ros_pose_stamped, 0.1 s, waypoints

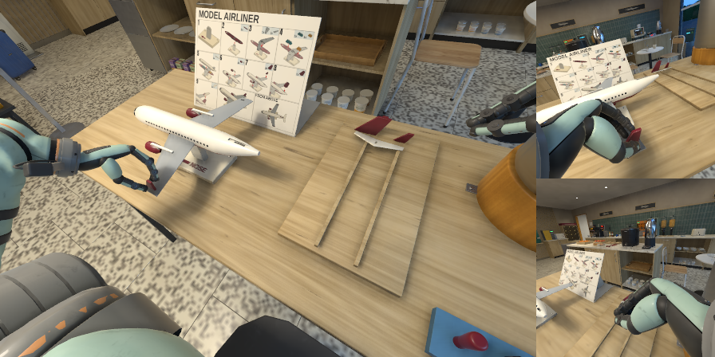R 466 -38 277, -13 73 -67, 98 18 0, 0, tips 11 34 103, 18 40 105, 3 41 105. L 258 428 136, 4 -51 -86, -100 -9 0, 14, tips 12 -25 104, 19 -51 105, 3 -52 105. Base. Head 32 42. Camera 167 45 472, 48 39 -78, 52 -85 -11
right_pose: {position: {x: 0.4656, y: -0.0382, z: 0.2767}, orientation: {x: -0.585, y: -0.702, z: -0.260, w: 0.312}}
right_gripper: {position: 0.0000}
right_thumb: {thumb_x: 0.0114, thumb_y: 0.0338, thumb_z: 0.1034}
right_index: {index_x: 0.0183, index_y: 0.0403, index_z: 0.1049}
right_middle: {middle_x: 0.0032, middle_y: 0.0406, middle_z: 0.1045}
left_pose: {position: {x: 0.2576, y: 0.4275, z: 0.1361}, orientation: {x: 0.712, y: -0.651, z: 0.192, w: 0.179}}
left_gripper: {position: 0.0141}
left_thumb: {thumb_x: 0.0124, thumb_y: -0.0245, thumb_z: 0.1036}
left_index: {index_x: 0.0191, index_y: -0.0508, index_z: 0.1054}
left_middle: {middle_x: 0.0034, middle_y: -0.0517, middle_z: 0.1051}
base: {forward: 0.0000, left: 0.0000, turn_left: 0.000}
head: {pan: 0.558, tilt: 0.733}

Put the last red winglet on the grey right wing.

right_pose: {position: {x: 0.4662, y: -0.0381, z: 0.2764}, orientation: {x: -0.588, y: -0.699, z: -0.263, w: 0.311}}
right_thumb: {thumb_x: 0.0124, thumb_y: 0.0366, thumb_z: 0.1030}
right_index: {index_x: 0.0186, index_y: 0.0410, index_z: 0.1048}
right_middle: {middle_x: 0.0039, middle_y: 0.0404, middle_z: 0.1045}
left_pose: {position: {x: 0.2575, y: 0.4280, z: 0.1362}, orientation: {x: 0.713, y: -0.651, z: 0.191, w: 0.179}}
left_gripper: {position: 0.0201}
left_thumb: {thumb_x: 0.0124, thumb_y: -0.0227, thumb_z: 0.1046}
left_index: {index_x: 0.0180, index_y: -0.0558, index_z: 0.1048}
left_middle: {middle_x: 0.0034, middle_y: -0.0556, middle_z: 0.1054}
base: {forward: 0.0002, left: -0.0002, turn_left: 0.000}
head: {pan: 0.556, tilt: 0.733}
